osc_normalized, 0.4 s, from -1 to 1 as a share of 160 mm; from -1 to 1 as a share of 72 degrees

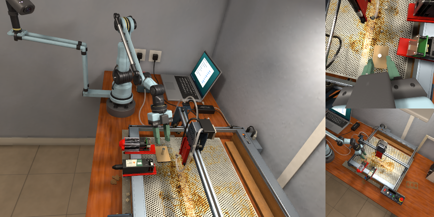R 336 174 91, 47 17 -87, 34 -94 0, 38. Camera 999 -31 752, -78 21 -58, 15 98 16

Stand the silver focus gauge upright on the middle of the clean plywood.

[-0.127, -0.047, 0.321, 0.000, 0.000, 0.000, -0.49]
